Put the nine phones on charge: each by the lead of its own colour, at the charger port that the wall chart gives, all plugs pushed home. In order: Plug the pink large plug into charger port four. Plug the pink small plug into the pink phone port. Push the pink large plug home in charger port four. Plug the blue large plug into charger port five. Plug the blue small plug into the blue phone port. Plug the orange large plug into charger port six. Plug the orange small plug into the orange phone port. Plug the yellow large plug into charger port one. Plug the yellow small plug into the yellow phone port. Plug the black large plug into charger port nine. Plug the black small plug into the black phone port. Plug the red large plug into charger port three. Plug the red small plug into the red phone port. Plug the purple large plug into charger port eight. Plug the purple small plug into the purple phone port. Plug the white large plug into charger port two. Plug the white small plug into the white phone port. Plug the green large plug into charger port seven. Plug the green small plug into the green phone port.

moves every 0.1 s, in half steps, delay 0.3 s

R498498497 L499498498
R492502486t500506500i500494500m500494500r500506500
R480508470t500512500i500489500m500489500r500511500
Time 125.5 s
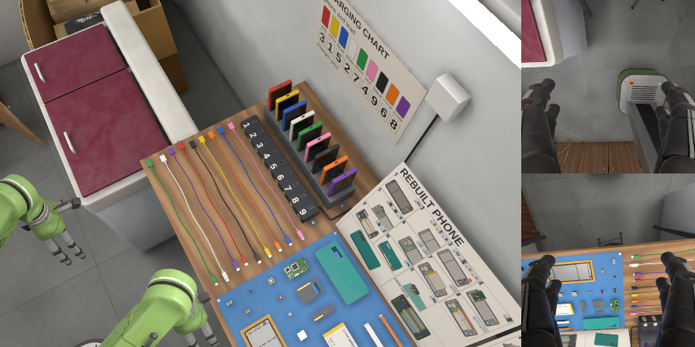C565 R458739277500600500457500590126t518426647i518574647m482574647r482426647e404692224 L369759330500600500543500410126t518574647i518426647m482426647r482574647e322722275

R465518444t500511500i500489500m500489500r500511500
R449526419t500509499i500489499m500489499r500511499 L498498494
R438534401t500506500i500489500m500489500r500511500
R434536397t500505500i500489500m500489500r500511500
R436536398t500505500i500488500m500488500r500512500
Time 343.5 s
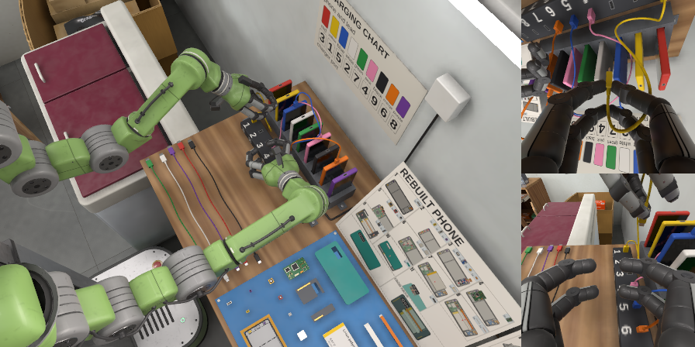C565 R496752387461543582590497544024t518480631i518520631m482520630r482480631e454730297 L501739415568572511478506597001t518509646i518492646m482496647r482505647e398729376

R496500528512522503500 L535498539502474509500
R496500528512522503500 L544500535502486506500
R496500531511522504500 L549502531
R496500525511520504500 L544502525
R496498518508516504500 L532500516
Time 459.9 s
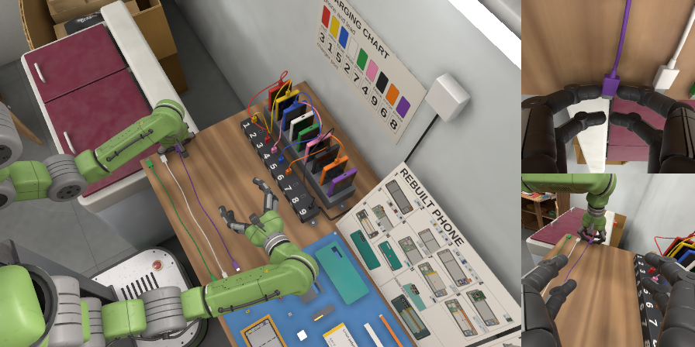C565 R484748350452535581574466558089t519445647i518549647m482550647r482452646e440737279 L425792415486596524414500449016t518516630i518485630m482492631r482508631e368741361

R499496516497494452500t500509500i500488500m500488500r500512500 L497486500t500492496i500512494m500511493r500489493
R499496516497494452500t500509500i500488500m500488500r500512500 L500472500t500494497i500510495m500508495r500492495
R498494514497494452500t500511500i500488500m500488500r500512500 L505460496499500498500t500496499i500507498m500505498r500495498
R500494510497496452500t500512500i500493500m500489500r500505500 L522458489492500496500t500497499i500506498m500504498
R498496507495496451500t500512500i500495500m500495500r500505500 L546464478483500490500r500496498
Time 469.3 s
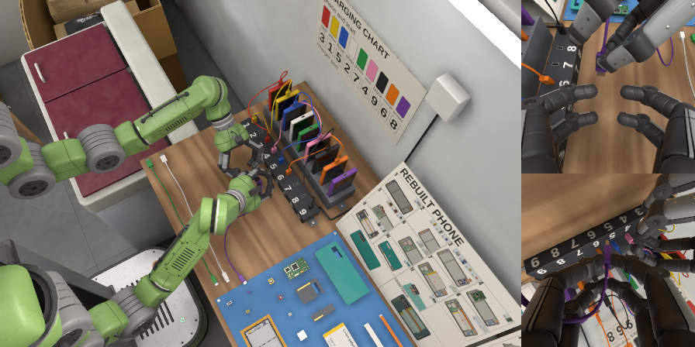C565 R500762366545567559457459580002t519490645i518508645m482504647r482495647e420752281 L485770376541570441417502445024t518520631i518480631m482480630r482519630e393731375

R568518487461498485500 L505522474477482480500
R565518496470498487500 L505524474477482480500
R560516510483498490500 L504524475477484480500
R549514518492500496500 L502522476478484481500
R533508517 L503520478481484484500
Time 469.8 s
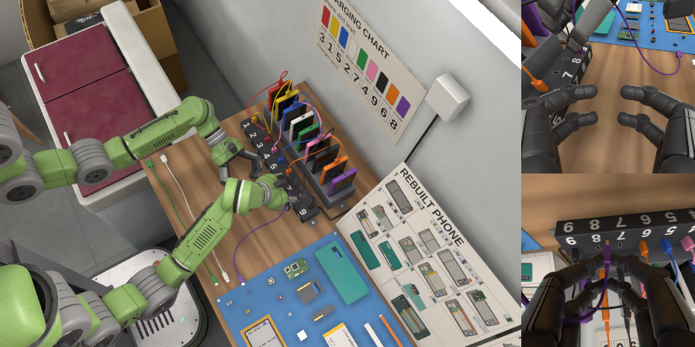C565 R521768363555577533451497587002t519490645i518508645m482504647r482495647e432747292 L488776369563546438429503430024t518520631i518480631m482480630r482519630e383740369

R517506510 L503516480485488486500
R504506502 L501512484489490488500
R500504500 L499508488491494492500
hold
hold
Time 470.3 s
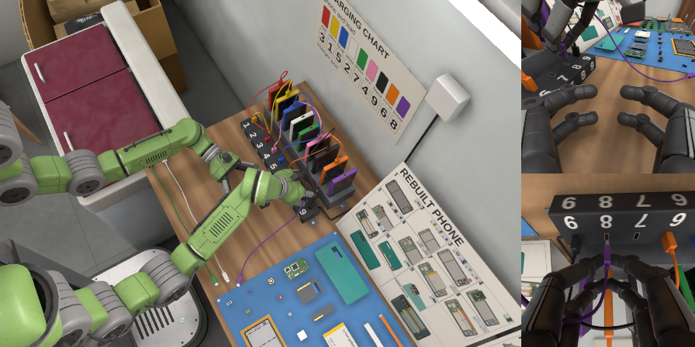C565 R527771366555577531451500587002t519490645i518508645m482504647r482495647e438745296 L489781365574530440437500423024t518520631i518480631m482480630r482519630e377745365

L500498500
hold
hold
hold
hold
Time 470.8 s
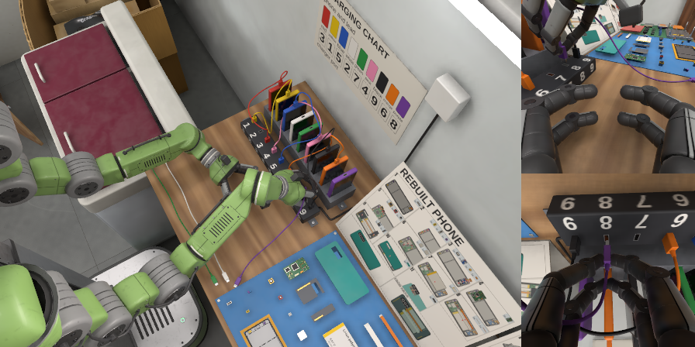C565 R527771366555577532451500587002t519490645i518508645m482504647r482495647e437745296 L489781364575527440437500422024t518520631i518480631m482480630r482519630e376746365

hold
hold
hold
hold
hold
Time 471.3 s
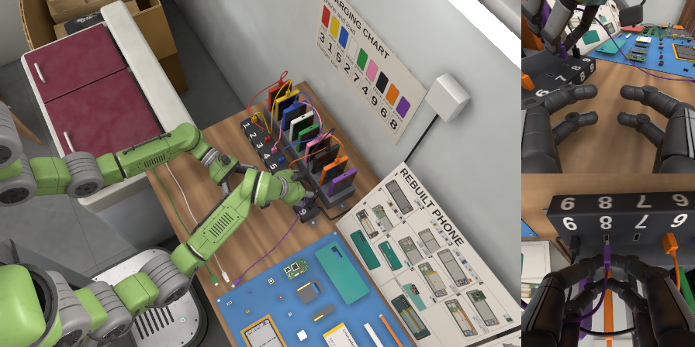C565 R527771366555577532451500587002t519490645i518508645m482504647r482495647e437745296 L489781364575527440437500422024t518520631i518480631m482480630r482519630e376746365

hold
hold
hold
hold
R499500498497500500500
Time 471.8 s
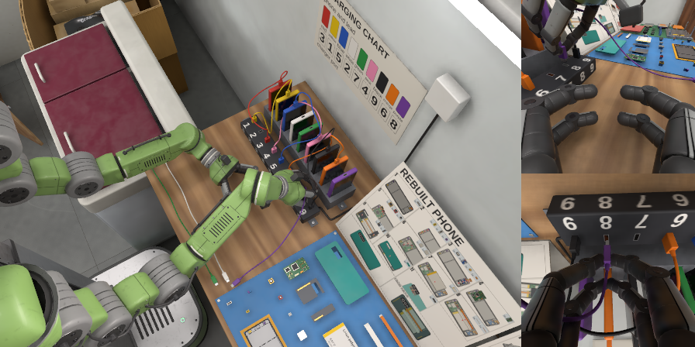C565 R527771366555577532451500587002t519490645i518508645m482504647r482495647e437745296 L489781364575527440437500422024t518520631i518480631m482480630r482519630e376746365

R497502500
R497504500497500500500
R498506497
R498506497
R499508498
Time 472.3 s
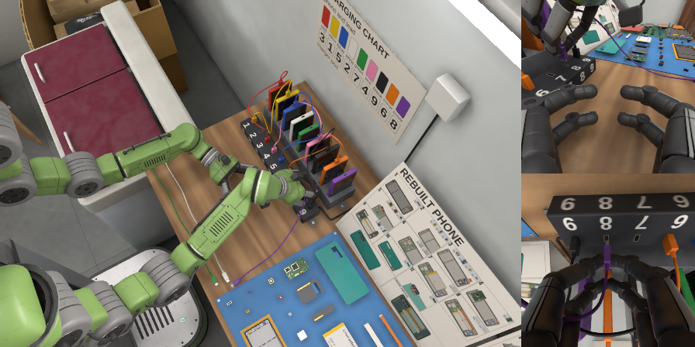C565 R527772366555577530451501587002t519490645i518508645m482504647r482495647e437745297 L489781364575527440437500422024t518520631i518480631m482480630r482519630e376746365

R499512498
R499516498
R499522498
R499526498
R499532498498500501500
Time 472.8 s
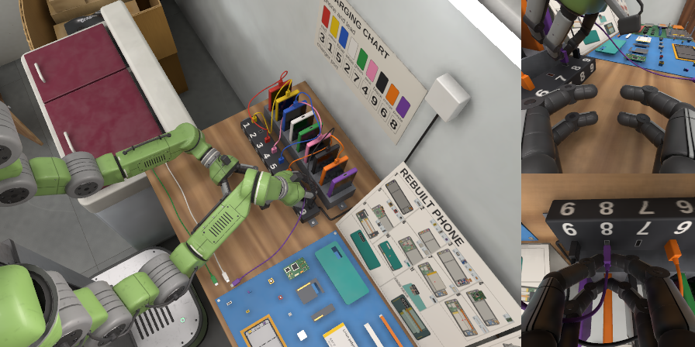C565 R527774366556577530451501587002t519491645i518508645m482504647r482495647e437745297 L489781364575527440437500422024t518520631i518480631m482480630r482519630e376746365

R498536497
R499528498
R498528497
hold
hold
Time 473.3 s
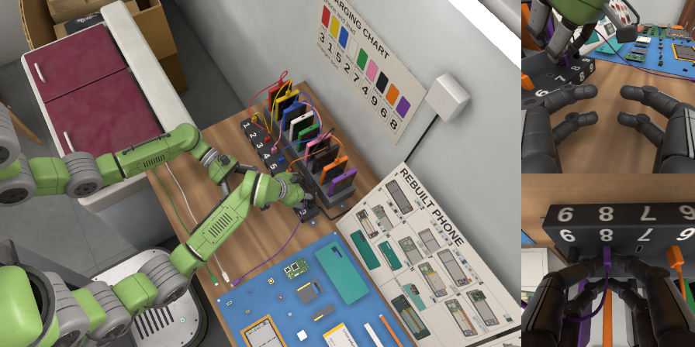C565 R527776366556577530451502587002t518490645i518508645m482504647r482495647e437745297 L489781364575527440437500422024t518520631i518480631m482480630r482519630e377746365

R498518497t500525486i500464476m500461469r500539470 L505494506
R498510497t500513494i500480489m500479485r500522486 L507488512
R499508496t500499500i500500499m500503497r500498497 L504482522500502500500
R499506496501500502500t500493502i500508502m500512500r500489500 L496480528500504500500
R498504497t500493502i500509502 L488476537502504499500
R498498497t500493502i500508502 L484472542500506500500
R495486496t500498501i500504501r500495501 L479468546500506500500
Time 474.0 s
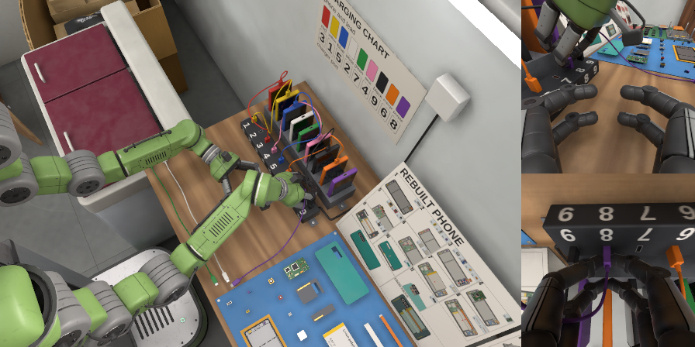C565 R528776366555578530451502587005t518489645i518510645m482506646r482493645e437745296 L490778368574527439437500423024t518520631i518480631m482480630r482519630e378745367

R492478496i500501500m500502500 L476468548500506500500
R485466494503500500500t500501500i500499500 L473468550501506502500
R478458491 L470468553500506500500
R463452491r500500499 L467470553500506500500
R444452495 L466472551500506500500
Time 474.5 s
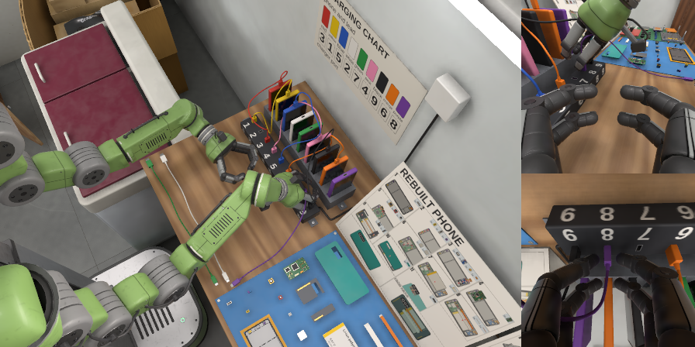C565 R526774365555578531451501587019t518483647i518518647m482516647r482483647e436745296 L485771380571527436433500426024t518520631i518480631m482480630r482519630e380742373

R420462507 L465474549
R408472517 L464476545500504500500
R419482519r500500501 L466480538
R439490516 L470486530500504500500
R469496509 L482492516
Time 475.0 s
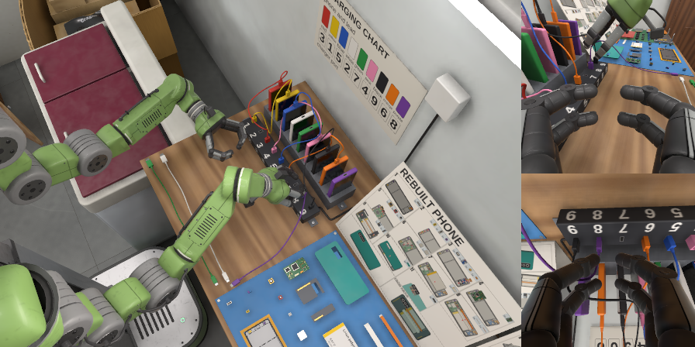C565 R512763365555577531451500587018t518483647i518517647m482516647r482483646e429746294 L476764394569527433430500428024t518520631i518480631m482480630r482519630e381738380

hold
R499500498
hold
hold
hold
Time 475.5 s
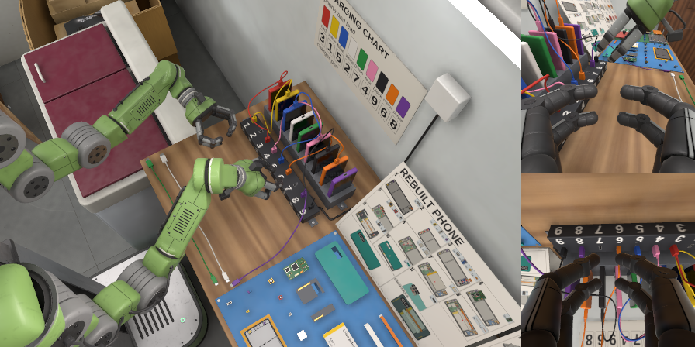C565 R502761368555578531451500587018t518483647i518517647m482516647r482483647e425747293 L471761400567527431429500430024t518520631i518480631m482480630r482519630e380737382

hold
hold
L499498496
hold
hold
L499498498
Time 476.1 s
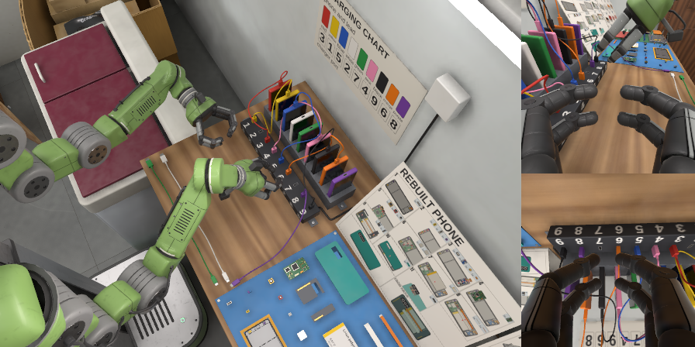C565 R501761368555578531451500587018t518483647i518517647m482516647r482483647e425747293 L471761399567527431429500430024t518520631i518480631m482480630r482519630e380737382

Rt500498501i500503501m500503501r500497501
Rt500484504i500516504m500517504r500484504
Rt500465504i500537504m500537504r500463504
Rt500453500i500549500m500549500r500451500
Rt500461496i500543496m500543496r500457496
Rt500476495m500526495
Rt500488496i500511496
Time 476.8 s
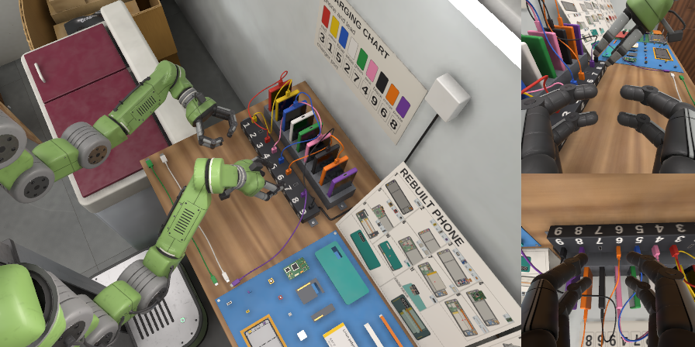C565 R501761368555578531451500587082t518451652i518548652m482548652r482452652e425747293 L471761399567527431429500430024t518520631i518480631m482480630r482519630e380737382

hold
Rr500499499
Rt500500501
Rt500501501
R498498494501506502500t500510501i500494501m500495500r500505500 L494498495500504500500
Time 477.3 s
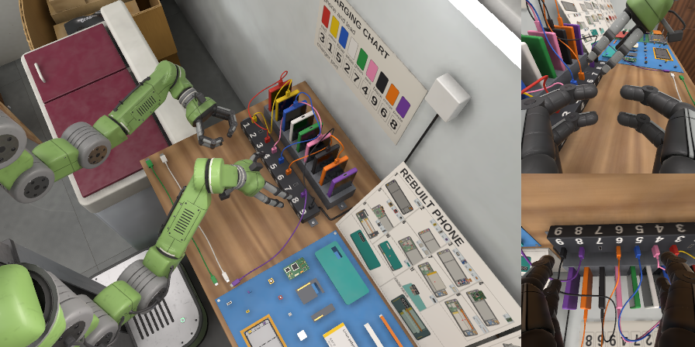C565 R501761368555578531451500587126t518425646i518574647m482574647r482426647e425747293 L471761399567527431429500430024t518520631i518480631m482480630r482519630e380737382

R495496486504518502500t500513500i500488500m500489500r500511500 L484494492500508500500
R488494474507534502500i500488500m500489500r500512500 L467488490500516500500
R481492462509550506500t500508499i500490499m500490499r500511499 L444484485500528500500
R478492454510562507500t500506499i500489499m500490499r500511499 L436484485502530499500
R480492450512568509500t500505500i500489500m500489500r500511500e497496512 L446488488502524499500
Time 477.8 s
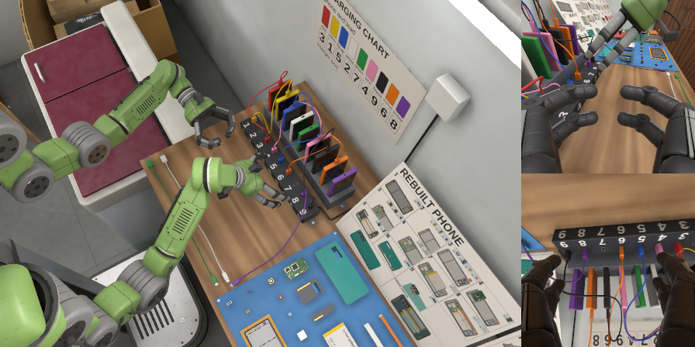C565 R501760365558578526463497593110t518437647i518563647m482564647r482436647e424747293 L467760398563527427424500435024t518520631i518480631m482480630r482519630e380736383

R480494450512570509500t500505500i500488500m500488500r500512500 L465492494500516500500
R481494452510568507500t500507500i500487496m500488498r500513496 L485496496
R483494450510568507500t500508500i500488493m500488494r500512493 L498498497501504502500
R481496449512570509500t500508500i500487487m500488488r500513487
R480496447512570509500t500508498i500488487m500487486r500512487
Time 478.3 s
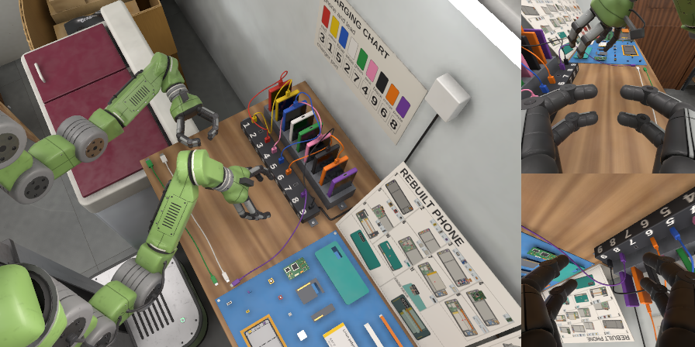C565 R495759352559580498522486596085t518446647i518547646m482547646r482454646e423745295 L455758396550527418414500448024t518520631i518480631m482480630r482519630e380732385

R480496447512570509500t500509495i500489491m500489490r500511491
R483496448513570508500t500509491i500490496m500489495r500510496
R483498448512570509500t500510488i500490499m500490498r500510499
R483504448512570509500t500512489i500495500m500494499r500505500
R482514446512570509500t500510493i500495500m500494500r500505500
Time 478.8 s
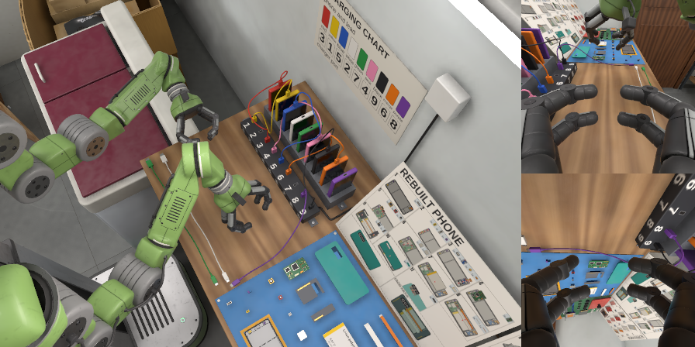C565 R489758337542587473580479557049t518462640i518526631m482527631r482474631e424737295 L456758396549528417414500449024t518520631i518480631m482480630r482519630e380732385

R482524446512570509500t500508497i500496500m500495500r500504500
R482530446513568508500t500507499i500496500r500504500
R482532446513568508500t500506500
R482532446513570508500t500505500
R483534445512570509500t500504500
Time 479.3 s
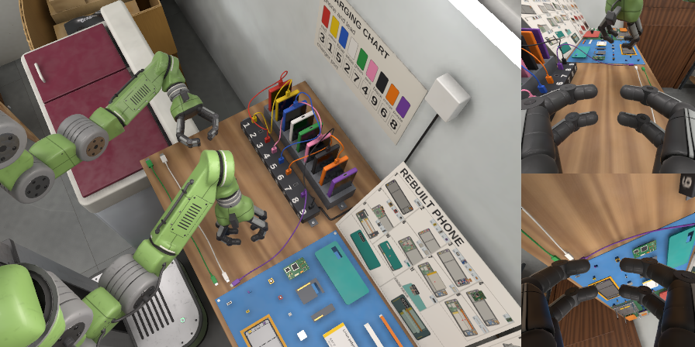C565 R485763325517592465598482502028t518475631i518519631m482519631r482481631e425722289 L456758396549528417414500449024t518520631i518480631m482480630r482519630e380732385

R483536445512568509500t500500499i500497499m500498499r500503499
R482542446513568508500t500503498i500493497m500493497r500507497
R482548446513568508500t500501499i500499499m500498499r500502499
R484546452510558507500t500502501i500502501m500502501r500498501e488522471 Le501498502
R488536464508542504500e490524480 Le501496502
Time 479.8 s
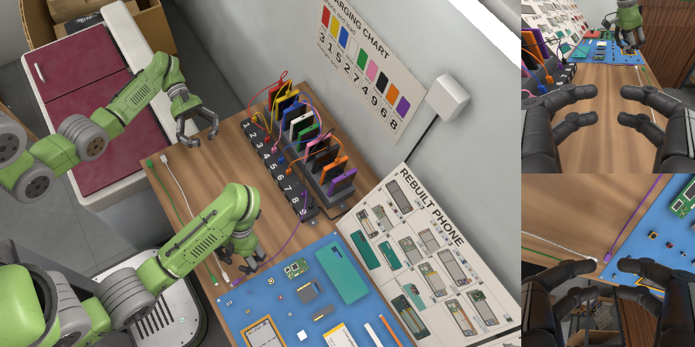C565 R479773311489596474580493441020t518480630i518516630m482516630r482484630e424721281 L456758396549528417414500449024t518520631i518480631m482480630r482519630e380732385

R492522479504524502500e494518489 Le501496502
R496508491501510502500
hold
hold
R506504488496500505500t500502500i500498500m500498500r500502500 Le502488503
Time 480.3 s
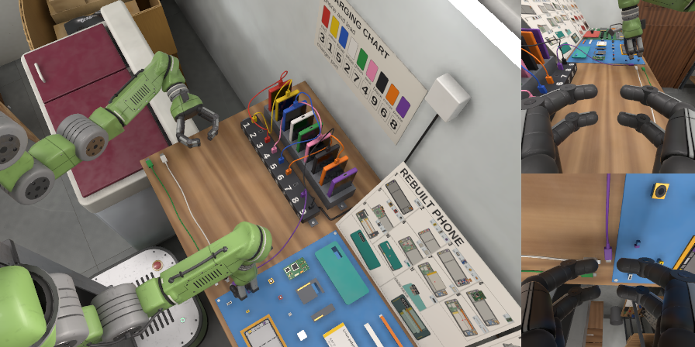C565 R476781303478597486556500417020t518482631i518518631m482518631r482482631e421726277 L456758395549528417414500449024t518520631i518480631m482480630r482519630e380731385

R512510476493502510500t500503499i500497499m500497499r500503499
R520514467491502514500t500502500i500499500m500498500r500501500
R521518462489502516500
R517516470490502513500
R510516480493502508500
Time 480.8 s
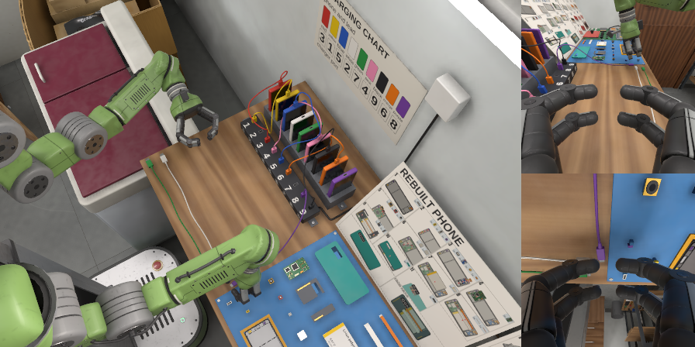C565 R479783299471594482555500416015t518484631i518516630m482516630r482484630e427724278 L456758395549528417414500449024t518520631i518480631m482480630r482519630e380730385

R503516490
R499516496500500500500
R498514497e504504502
R499512498e504498502
hold
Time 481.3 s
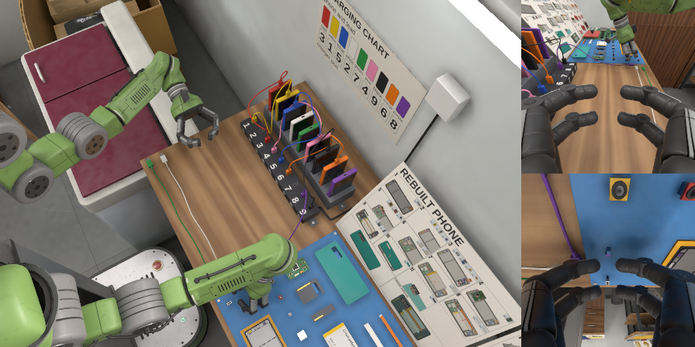C565 R481788294464591478554500416016t518484631i518516630m482516631r482484630e432724279 L456758395549528417414500449024t518520631i518480631m482480630r482519630e380730385

hold
hold
hold
R497502500
R497506500
hold
